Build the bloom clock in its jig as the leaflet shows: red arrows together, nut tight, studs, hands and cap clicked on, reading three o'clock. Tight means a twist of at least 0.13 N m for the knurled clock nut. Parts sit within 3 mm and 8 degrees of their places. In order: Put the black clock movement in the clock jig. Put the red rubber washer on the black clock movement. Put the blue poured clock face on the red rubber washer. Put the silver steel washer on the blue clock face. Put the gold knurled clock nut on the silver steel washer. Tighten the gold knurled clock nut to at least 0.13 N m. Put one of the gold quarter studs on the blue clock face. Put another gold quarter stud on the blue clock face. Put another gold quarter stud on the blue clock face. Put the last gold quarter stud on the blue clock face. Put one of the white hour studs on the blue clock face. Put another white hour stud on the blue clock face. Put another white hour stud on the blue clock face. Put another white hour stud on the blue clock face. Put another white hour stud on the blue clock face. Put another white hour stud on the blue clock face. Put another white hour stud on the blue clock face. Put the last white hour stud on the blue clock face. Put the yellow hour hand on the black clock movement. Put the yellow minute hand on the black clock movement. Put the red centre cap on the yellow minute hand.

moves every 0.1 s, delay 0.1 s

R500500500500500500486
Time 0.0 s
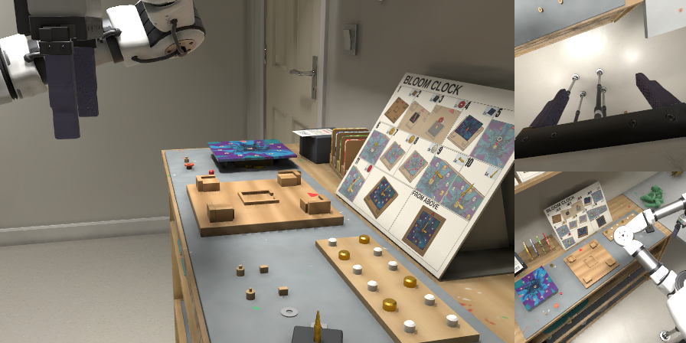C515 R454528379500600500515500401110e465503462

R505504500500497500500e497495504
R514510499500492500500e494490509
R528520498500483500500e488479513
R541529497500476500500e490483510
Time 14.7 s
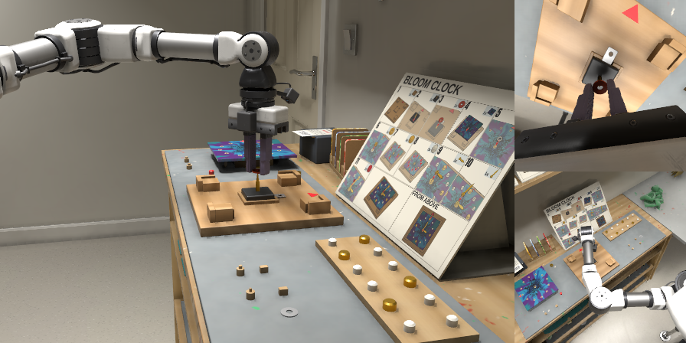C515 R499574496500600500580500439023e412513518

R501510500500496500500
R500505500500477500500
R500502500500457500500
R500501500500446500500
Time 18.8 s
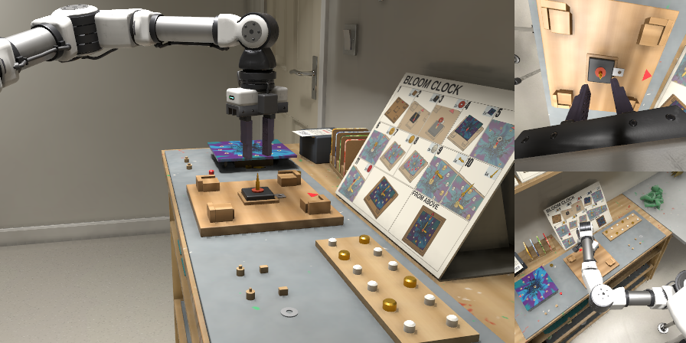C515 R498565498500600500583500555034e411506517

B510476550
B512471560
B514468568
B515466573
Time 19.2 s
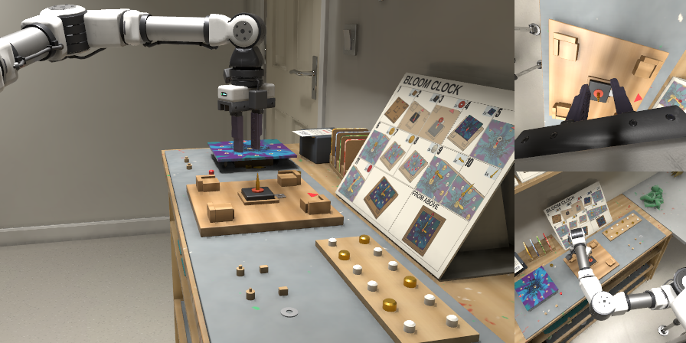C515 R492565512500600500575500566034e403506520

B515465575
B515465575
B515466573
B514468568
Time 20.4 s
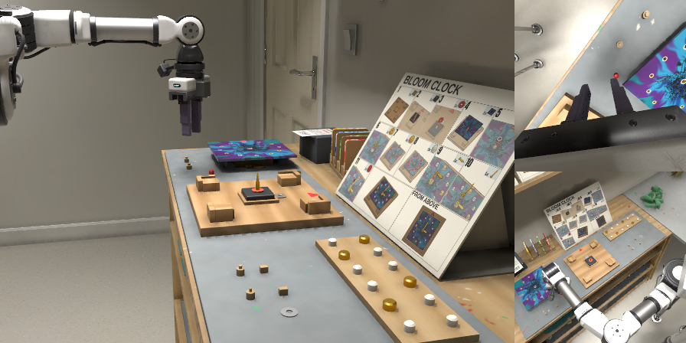C515 R460565552500600500540500592034e376506521

hold
R500499501500492500540
R500498503500482500540
R499497506500469500540
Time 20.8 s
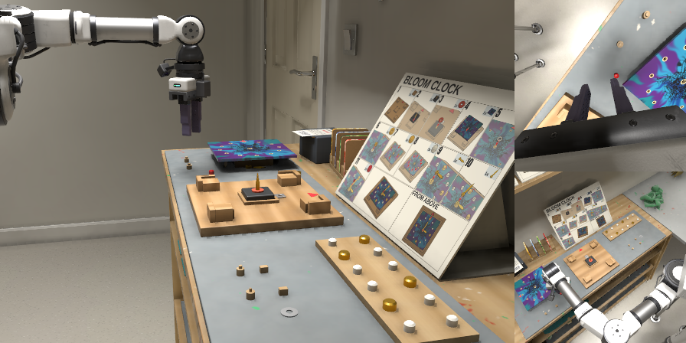C515 R460565552500600500536500593034e376506521

R499497508500459500540
R499496509500454500540
R500495508500453499540
R500495509500453498540
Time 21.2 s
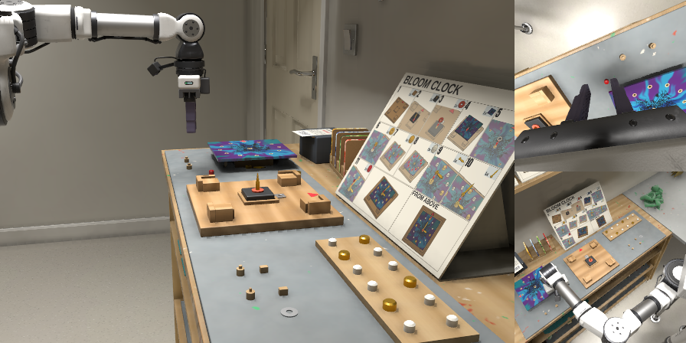C515 R460564555500600500484500599034e377503521

R500495509499453497540
R500495510499454497537
R500495510499456496500
R500496509499460495500
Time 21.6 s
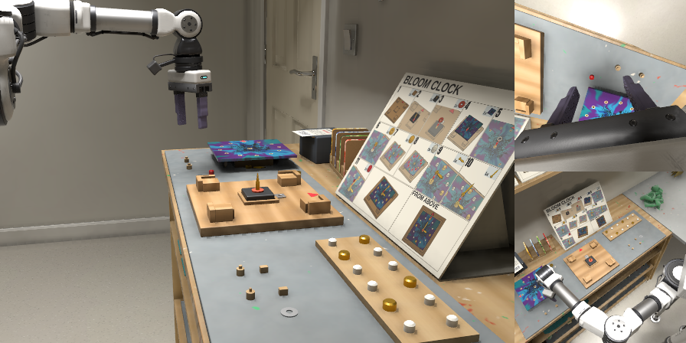C515 R460562559504600499426503567080e377500520

R500497509499464494500
R501497509499467493500
R502496510499469491500
R502495511500470487500
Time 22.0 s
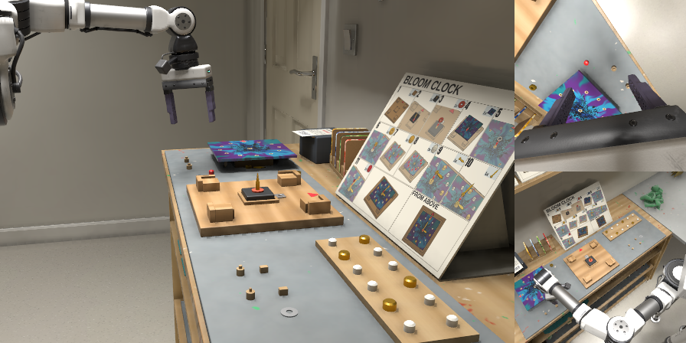C515 R460560563512599502402511519088e374498518

R502495513501472483500
R503496514504478478500
R505497516506484474500
R505499516508488471500
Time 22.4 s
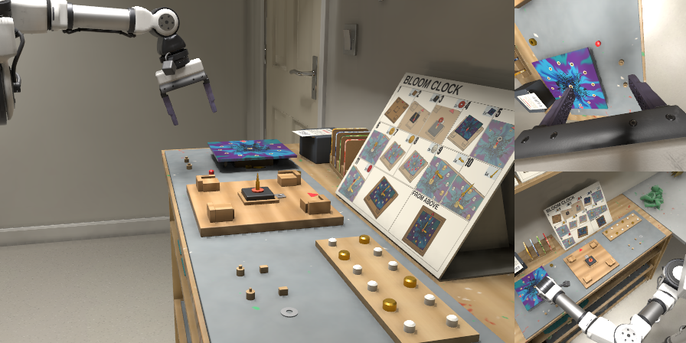C515 R461558568532594512408534481088e365499516

R505502515510491470500
R504504514512495469500
R504506513513497469500
R503508511513498469500
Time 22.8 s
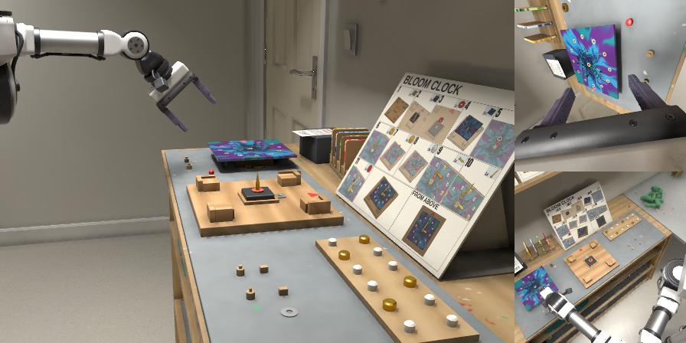C515 R463559574565570529433571477088e348513511

R503510509513499471500
R502509508511500477500
R501507505508500484500
R500504503504500491500
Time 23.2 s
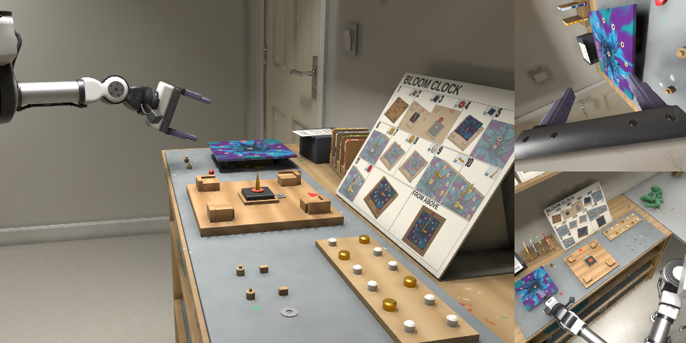C515 R464562579585534540467594491088e340540504

hold
hold
hold
R502509500
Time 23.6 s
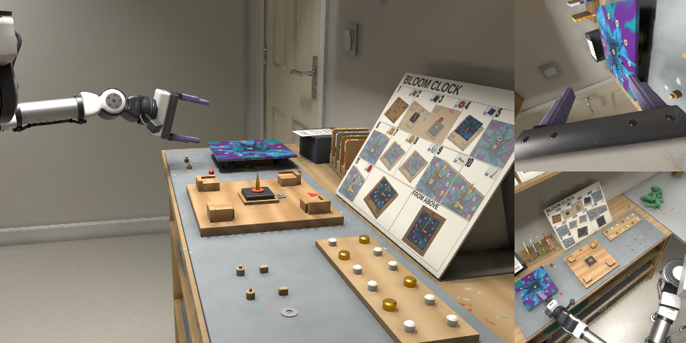C515 R464563579588525541475597494088e340548502

R505518501
R509524503
R512522506
R516517508
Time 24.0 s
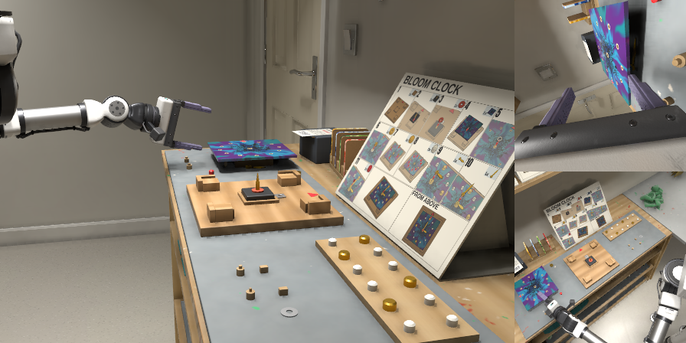C515 R466569580588525541475597494088e342552502

R520511509
R519507509
R515504508
R509502505
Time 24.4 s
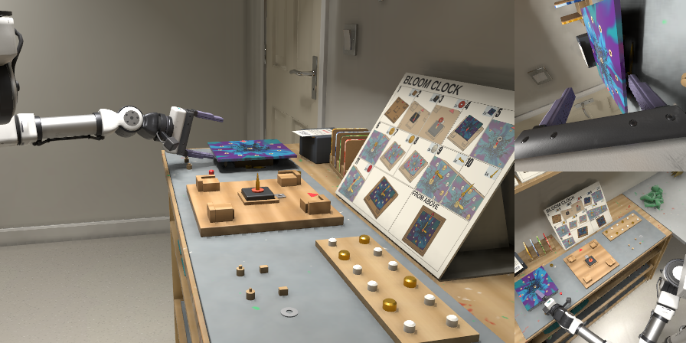C515 R474575583588526541475597494088e349555507

R505501502500499500460
R501500501500499500460
R500500500500500500460
R500500501500500500460
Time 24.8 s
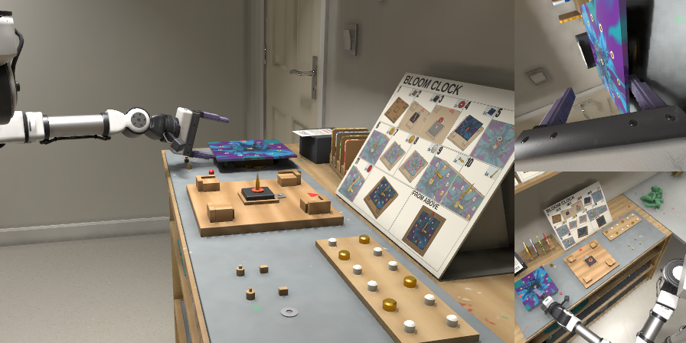C515 R477575585587526541475597494082e352553508

R500500501500500500460
R500500500500500500460
R500500500500500500460
R500500500500500500460
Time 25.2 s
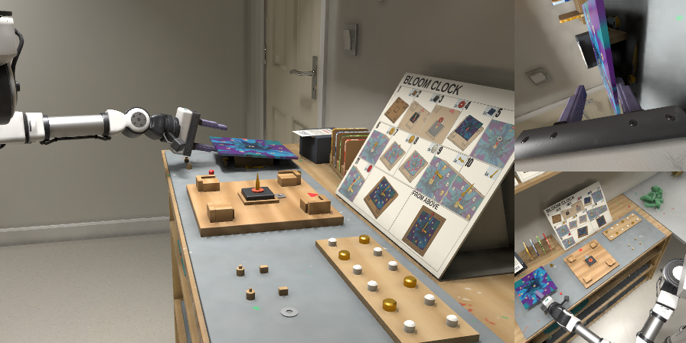C515 R476575585588526541475597494048e352554508

R500500500500500500463
hold
hold
hold
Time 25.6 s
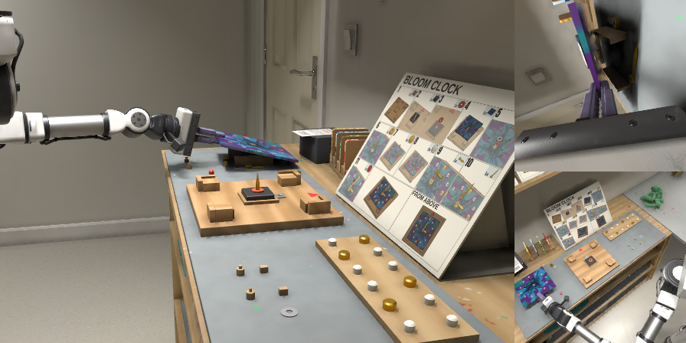C515 R477575585588525541475597494006e352554508

R500499500
R500493500
R500485499
R499477494501504499500e497500498
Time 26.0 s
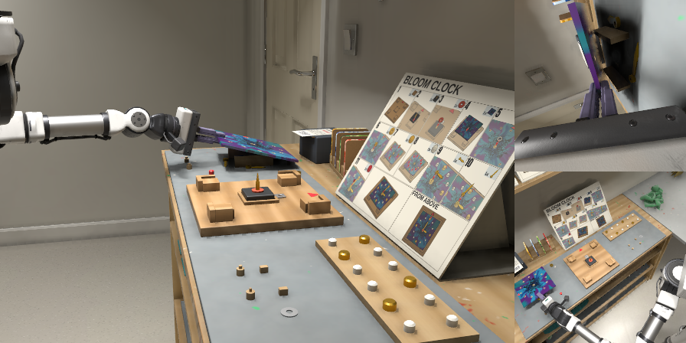C515 R477574585587526541475596494006e352553509

R498473488501509498500e497516492
R496476478500515497500e501533487
R494481469500521496500
R495487463500526495500
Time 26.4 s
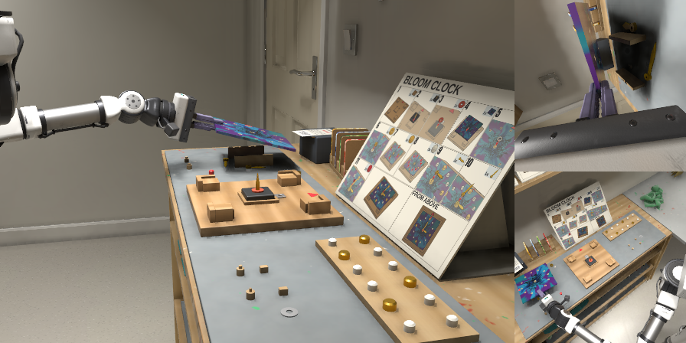C515 R476565580592525530475597497006e351556507

R497490461500528494500
R501494459499529494500
R504498459499529495500
R508500459498528496500
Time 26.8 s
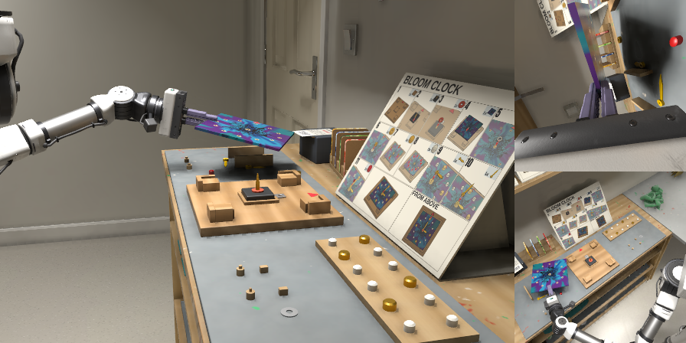C515 R474561564598519493482598505006e356567504

R512502458498528496500
R516503457498529497500
R519503457498529498500
R523503456499528499500
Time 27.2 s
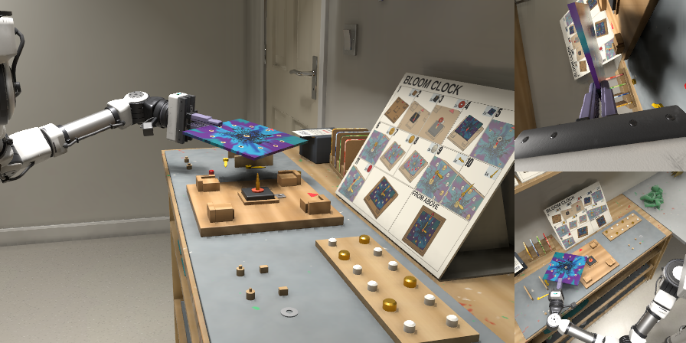C515 R478561547587513453490599509006e367568509

R526503455499528500500
R527504456500527500500
R526505459500524500500
R522506466499519500500
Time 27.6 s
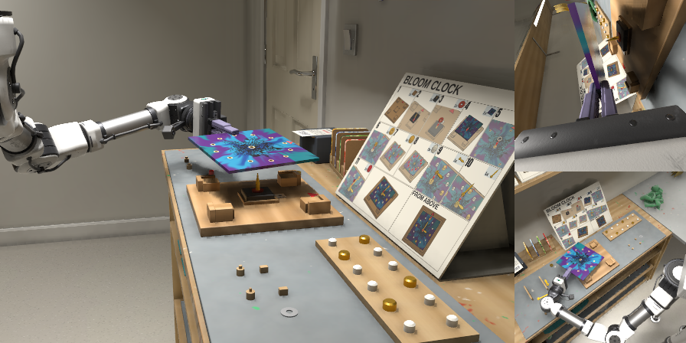C515 R488563528561512422494599511006e384565516

R517507474499514500500
R510509485499509500500
R504510493
R501507498
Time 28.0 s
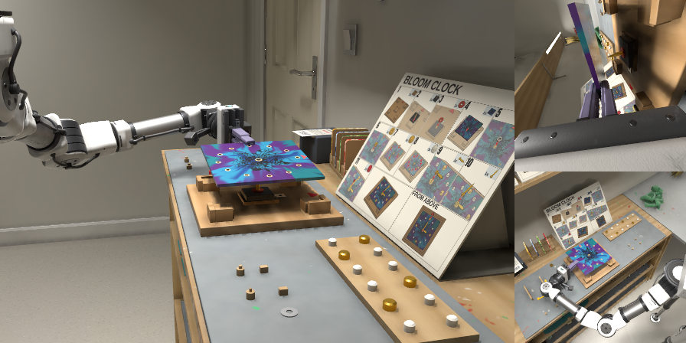C515 R496566517543512410497599512006e397563518

hold
hold
R499501499499501499500
R499504498
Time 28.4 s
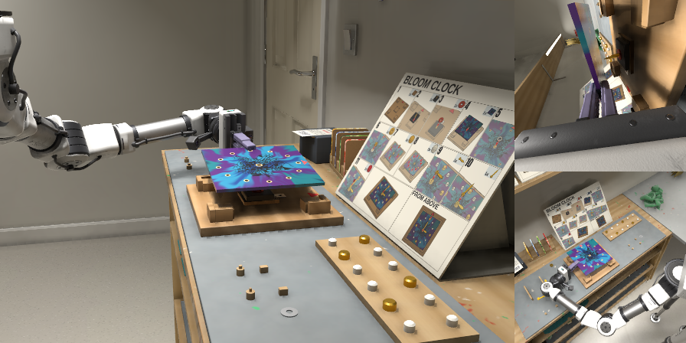C515 R496568516542512410497599512006e398564517

R499510498
R499515499
R500514500
R500511500
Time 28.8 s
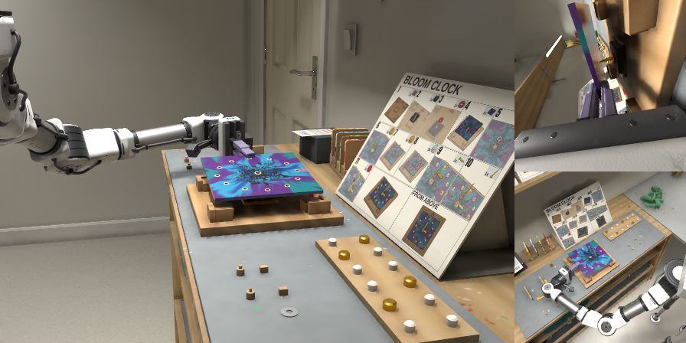C515 R495572516541511410498599512006e398566516

R500507500
R500505500
R500503500
R500503500
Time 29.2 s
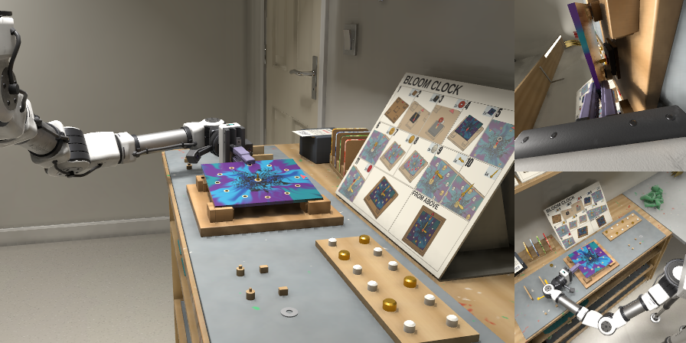C515 R495575516541511410498599511006e398567516

hold
hold
hold
R500500499500500500527
R500500498500500500540
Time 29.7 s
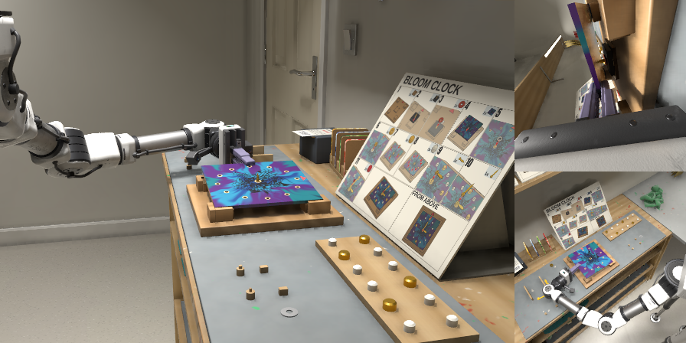C515 R495576516541511410498599511006e399568515

R501500498500500500540
R501500498500501500540
R501500498500500500540
R500499498500500500540
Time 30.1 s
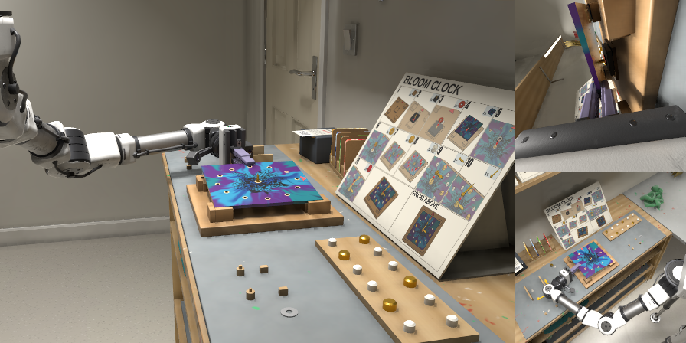C515 R495576516541511410497599511006e399568515

R500500498500500500540
R500500499500500500540
R500500500500500500527
hold
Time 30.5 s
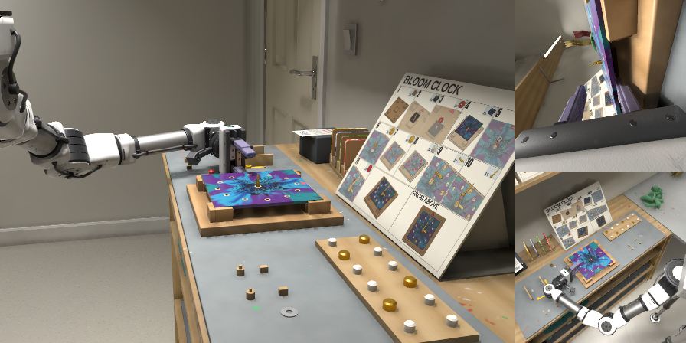C515 R496576515541511410497599511055e398568515

hold
hold
R496499509
R491497519
R489490525
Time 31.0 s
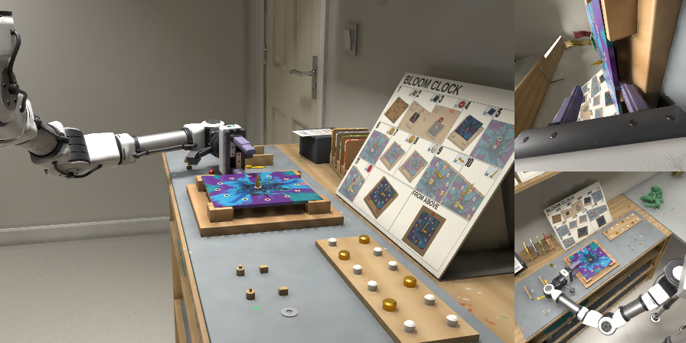C515 R495576516541511410497599511060e399567516

R489482524
R492468517
R495460507502500500500
R499461490507500503500
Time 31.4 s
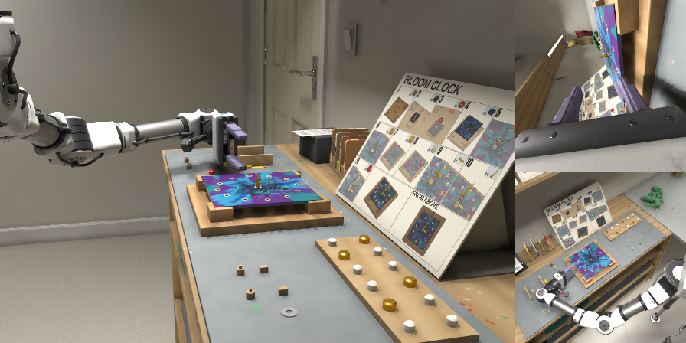C515 R491568526541511410497599511060e400561518

R502471473512500506480
R506487459515500508500e477485504
R507500451518499509500
R508506447519499509500
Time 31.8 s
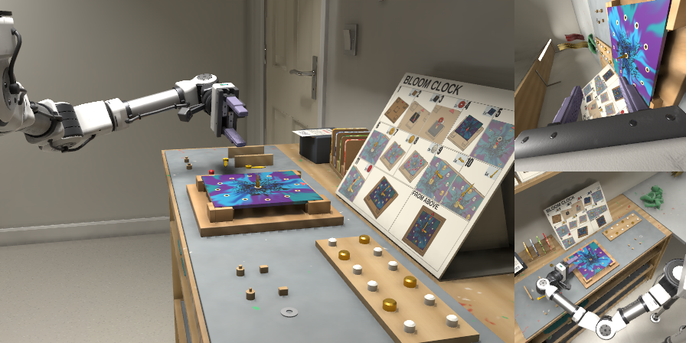C515 R492556516540528413490596526058e393554521

R508507446520499509500
R508507446520499510500
R508507446520499510500
R508506446521500510500
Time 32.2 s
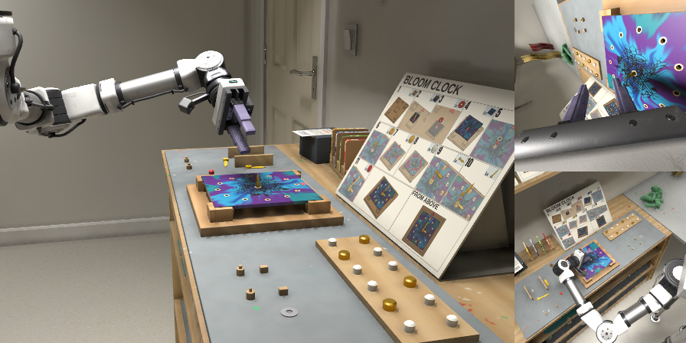C515 R495559494535556425477583551040e388546523

R508505446521500510500
R508505447520499510500
R507505447518499509500
R507505447516499508500
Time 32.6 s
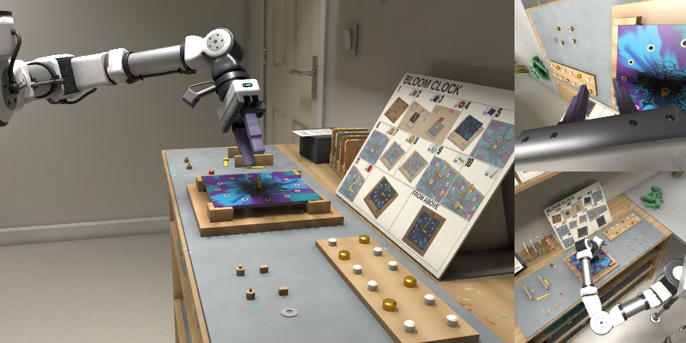C515 R498561472525580446466560573040e397527526

R508504447514499506500
R508505447512499506500
R508505446511499505500
R508505446511499505500
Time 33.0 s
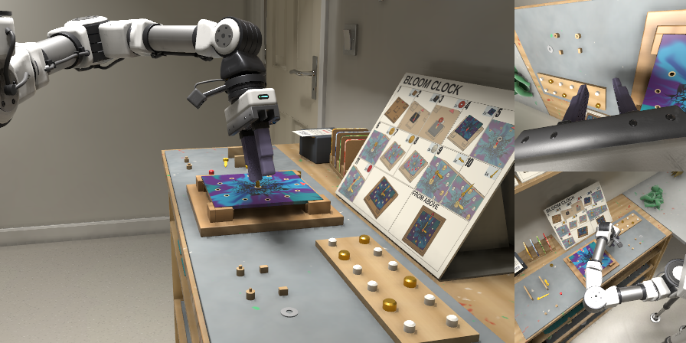C515 R501563450517592464460540583040e418509522

R508504446511499505500e561474467
R508504446510499505500
R508504446510499505500
R508504447511499505500e559497453
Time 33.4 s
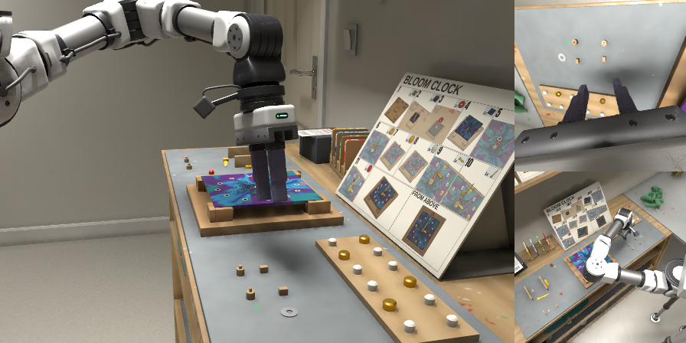C515 R504565427510597479457523587040e443498509

R508504448511499505500e556505450
R507507453509499505500
R506510460508499504500
R504520472505499502500
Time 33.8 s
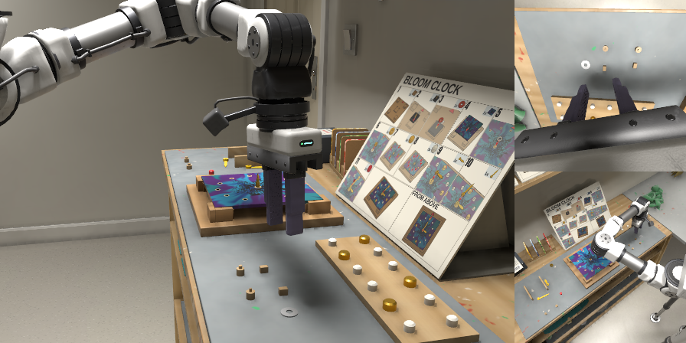C515 R508567405502600494454506589040e465497488

R502529484503500501500
R501530494
R500523498
R500513500
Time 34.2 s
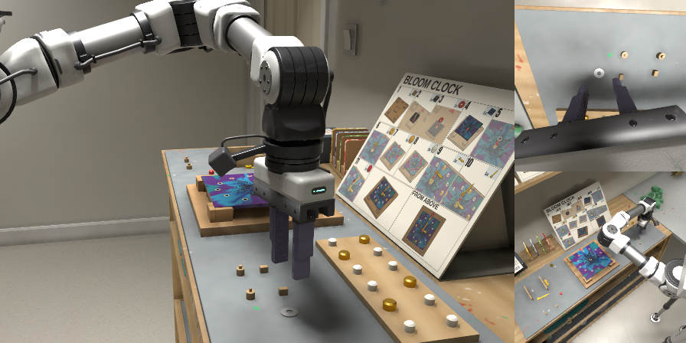C515 R509578397500600500454500589040e473500478

hold
hold
hold
R500506500500500500493
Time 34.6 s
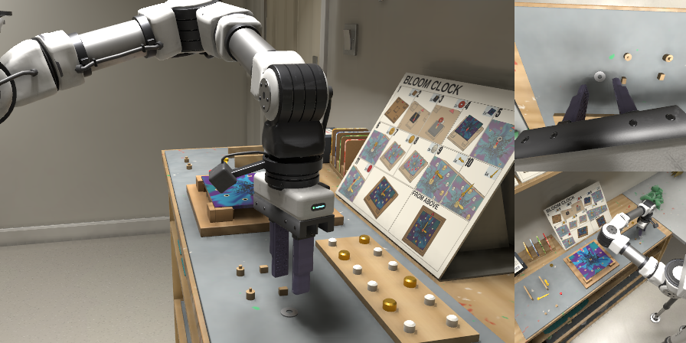C515 R509581397500600500454500589040e474502478

R500513500
R499519499
R499520499
R499518499
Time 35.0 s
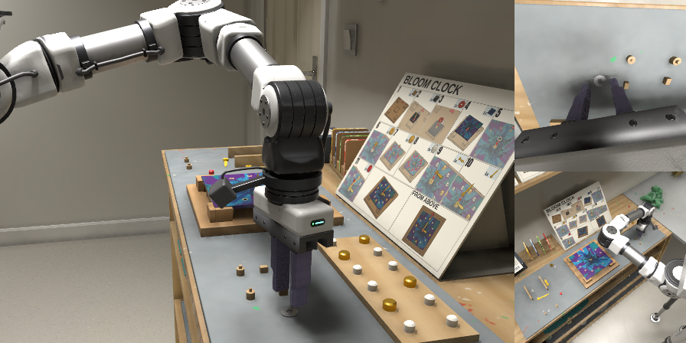C515 R509587397500600500454500589033e475504477

R500513499
R501507500
R500503500500500500478
hold
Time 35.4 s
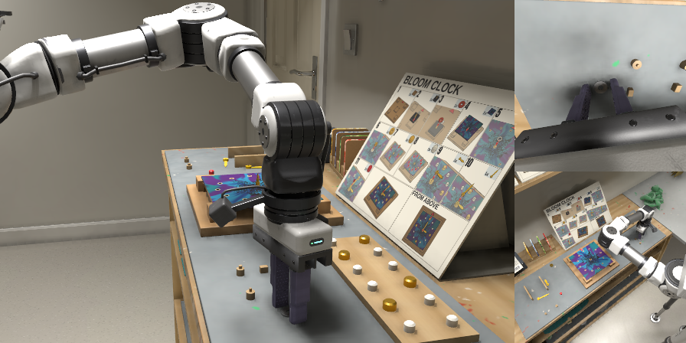C515 R509591397500600500454500589033e476507477

hold
hold
R500501501
hold
R500500501
